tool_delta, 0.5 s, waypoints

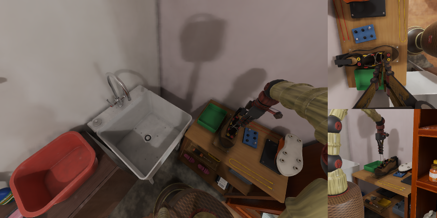R 464 618 343, 1 100 0, -63 1 -77, 1. Base. Head 39 54. Camera 841, 0 81 59, 100 0 0

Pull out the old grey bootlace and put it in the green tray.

R481481363500500518499 B500500500 E500500
